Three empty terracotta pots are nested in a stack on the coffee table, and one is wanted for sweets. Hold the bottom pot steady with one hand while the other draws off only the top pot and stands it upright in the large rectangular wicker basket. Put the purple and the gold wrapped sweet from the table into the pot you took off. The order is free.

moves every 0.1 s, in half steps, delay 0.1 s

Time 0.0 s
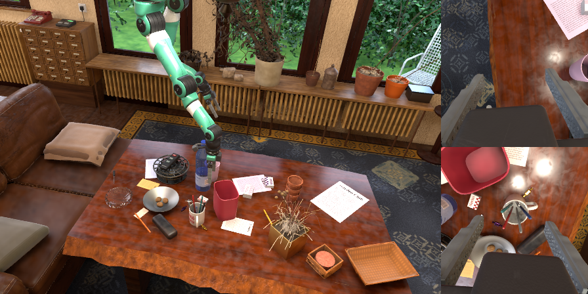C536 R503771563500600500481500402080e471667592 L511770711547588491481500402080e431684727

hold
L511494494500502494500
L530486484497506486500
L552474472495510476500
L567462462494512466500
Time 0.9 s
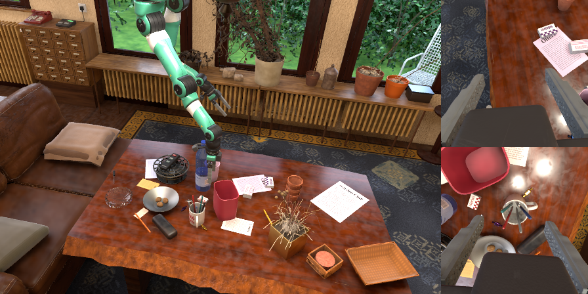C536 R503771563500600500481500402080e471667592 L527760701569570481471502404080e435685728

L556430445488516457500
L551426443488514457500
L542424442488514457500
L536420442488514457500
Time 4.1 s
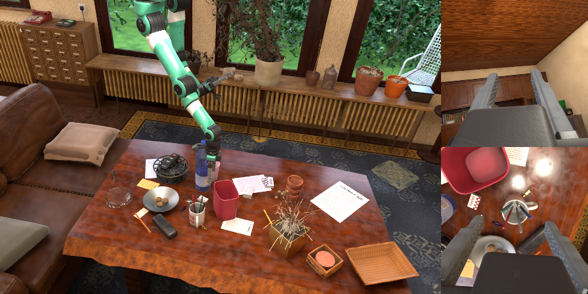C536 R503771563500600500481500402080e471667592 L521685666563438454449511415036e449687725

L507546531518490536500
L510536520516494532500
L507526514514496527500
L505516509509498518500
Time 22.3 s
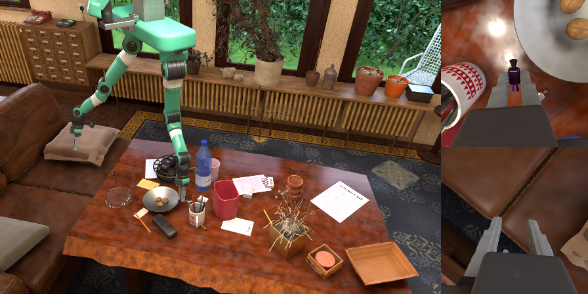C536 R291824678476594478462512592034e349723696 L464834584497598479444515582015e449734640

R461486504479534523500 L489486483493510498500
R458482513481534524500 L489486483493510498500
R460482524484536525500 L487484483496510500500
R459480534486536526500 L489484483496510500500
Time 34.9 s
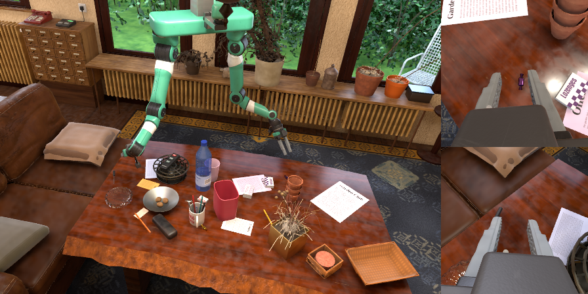C536 R383794631458564565585503552034e428727640 L619807663543577452424503436034e539736709

hold
hold
R499504498 L500504500
R499514498e499512498 L500514500e500514500
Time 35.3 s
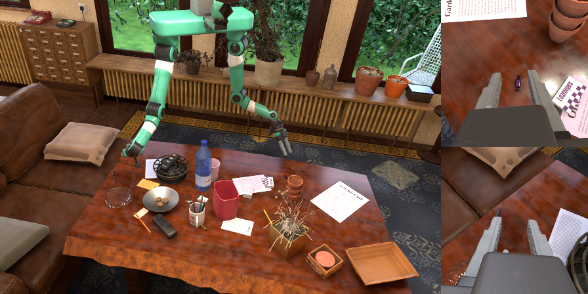C536 R383794631459563565586502552034e428727640 L619807662542576451425500434034e540736709

R500528500e499530498 L500530500e500530500
R500546500e499544498 L500544500e502544499
R500558500e497544493 L500558500e504548499
R500560500e497544491 L500560500e506550498
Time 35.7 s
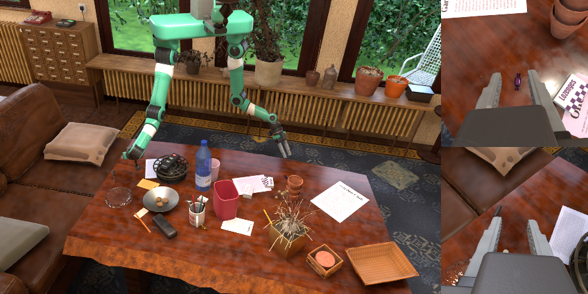C536 R383801631459563565586502552034e427733639 L619815662542577451424500434034e540743709

R500554500e499546496 L500554500e504548499
R500550500e500548500 L501548502e500548500
R500546500e500548500 L500546500e500548500
R500546500e500548500 L500546500e500548500
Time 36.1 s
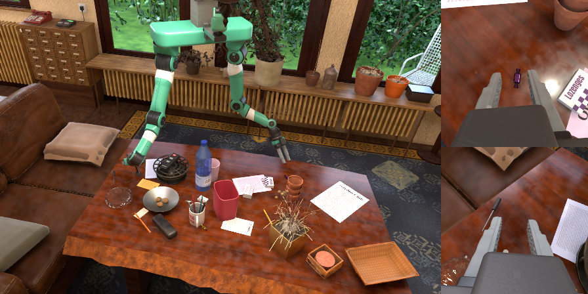C536 R383811631459563565586502552034e427741638 L619824662542576451424500434034e541751709

R500544500e501548502 L500544500e500548500
R500546500e500548500 L500546500e500548500
R500546500e500548500 L500546500e500548500
R500544500e501550502 L500544500e498548501
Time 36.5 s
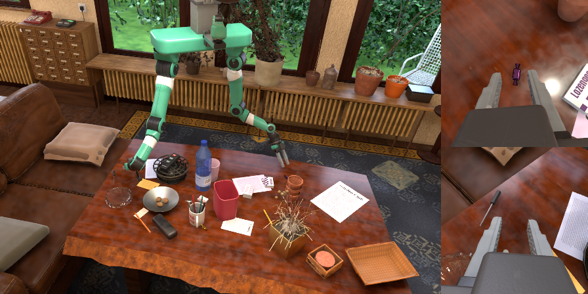C536 R383818631459563565586502552034e427748638 L619832662542577451424500434034e540758709

R500536500e503554507 L500534500e494550502
Re503538507 L500522500e494534502
R500508500
hold
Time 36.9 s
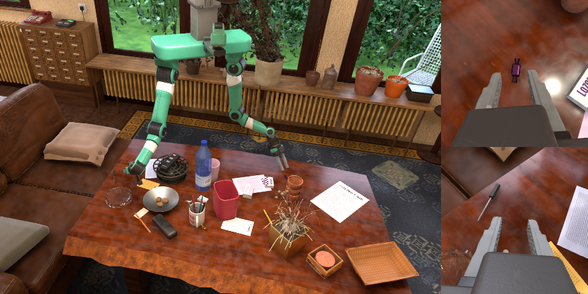C536 R383823631459563565586502552034e427757640 L619837662542577451424500434034e540766709

hold
hold
L504514494506500504500
L510530488512500508500
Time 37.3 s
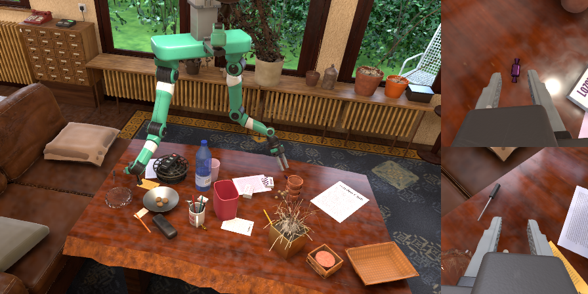C536 R383823631459563565586502552034e427757640 L619838662542577452425500434034e541766709

L516542481516500513500
L516546479516500513500
L513540482513500512500
L510532486512500510500
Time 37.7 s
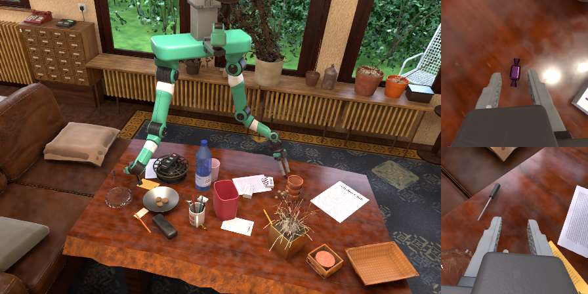C536 R383823631459563565586502552034e427757640 L622845659536583459424500434034e548765705

L509526490510500511500
L507522491510500509500
L506516493
L503510497
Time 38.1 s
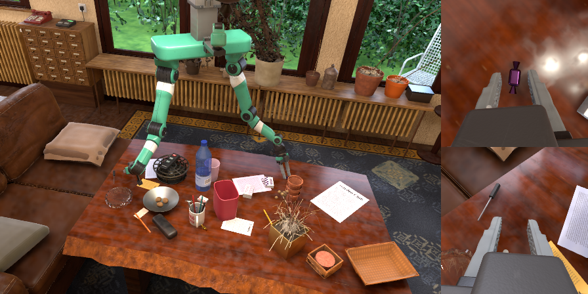C536 R383823631459563565586502552034e427757640 L624850656531588464424500435034e559761700

hold
L500502500
hold
L500502500500500500497
L500500500500500500496
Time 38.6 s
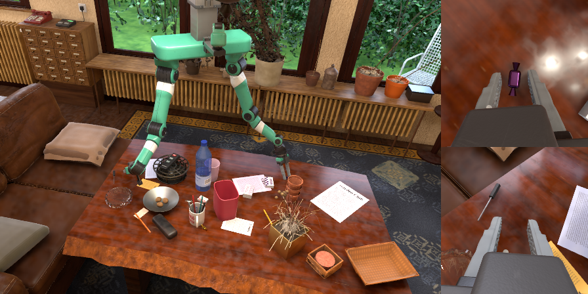C536 R383823631459563565586502552034e427757640 L624851656531588464424500434034e559761699

hold
L500500500500500500497
hold
L500500500500500500497
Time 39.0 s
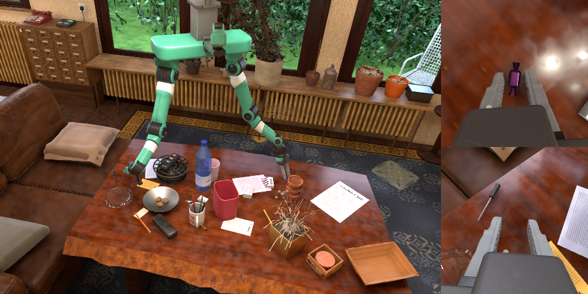C536 R383823631459563565586502552034e427757640 L624851656531588464424500434027e560761699

hold
L500500500500500500497
hold
L500500500500500500497
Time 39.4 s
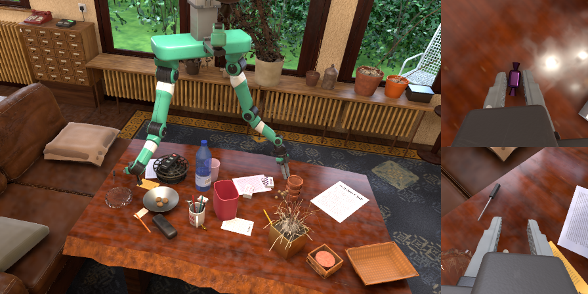C536 R383823631459563565586502552034e427757640 L624851656531588464424500434021e560761699

hold
L500500500500500500497
hold
L500500500500500500497
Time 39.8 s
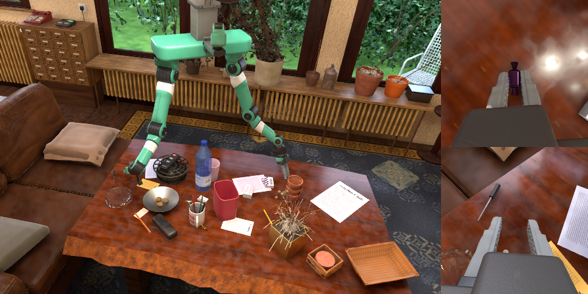C536 R383823631459563565586502552034e427757640 L624851656531588464424500434015e560761699

hold
hold
L500498500
L496486506496500495500
L490470512490500491500
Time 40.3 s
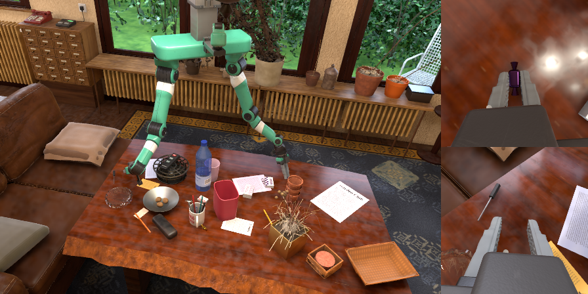C536 R383823631459563565586502552034e427757640 L624850656531588464424500435014e559761699

L482456520484500487500
L481448522481502484500
L482446520481502484500
L485452516484500485500
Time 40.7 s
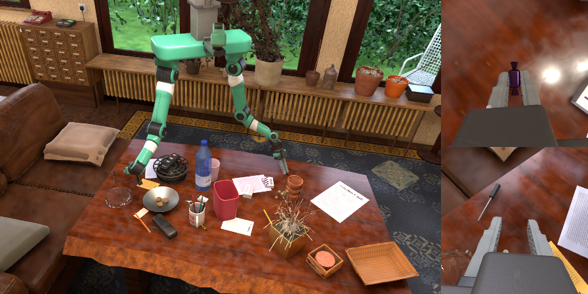C536 R383823631459563565586502552034e427757640 L621842660538582456424500435014e548765705

L489470510
L496486506494500496500
hold
hold
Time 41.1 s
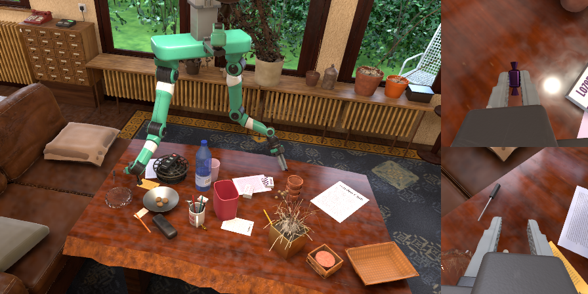C536 R383823631459563565586502552034e427757640 L619837662542577452424500435014e540766709

hold
R496486482501502502500 L507488497499500496500
R492470462500502504500 L516474496498502490500
R490450438498504507500 L524458495496504484500
